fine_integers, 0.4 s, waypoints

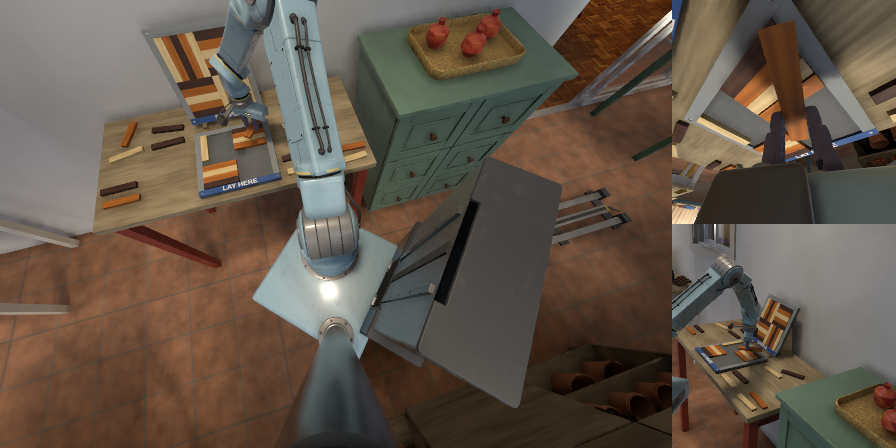R 523 -251 88, 8 8 -99, -97 -23 -10, 22. Camera -33 135 685, 17 -32 -93, -88 -48 0
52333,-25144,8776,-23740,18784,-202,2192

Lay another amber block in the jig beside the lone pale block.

60152,-15649,7796,-26502,13812,-728,0
